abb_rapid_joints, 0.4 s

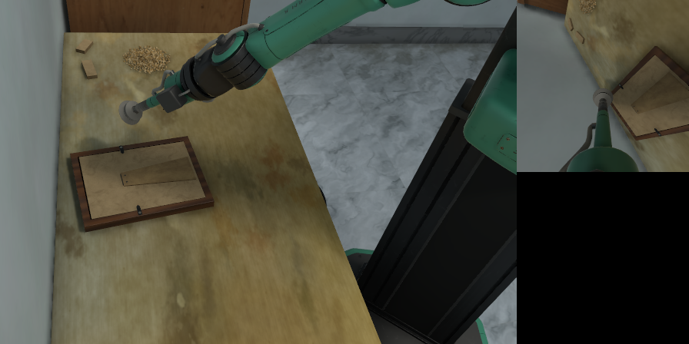R joints 67 26 81 29 -96 11 17, 260 -609 116, 9 -70 -70, -9 70 -71, 40. Torso joints 712. Camera 781 -117 732, -64 -28 -72, -53 84 14
MoveAbsJ [67.3,26.5,80.9,29.4,-95.8,10.7,16.9], vmax, fine, tool0;
g_MoveTo 40.0;
Set_torso [712.4];

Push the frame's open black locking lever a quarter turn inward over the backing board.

MoveAbsJ [67.2,24.9,80.3,31.8,-94.9,10.8,16.1], vmax, fine, tool0;
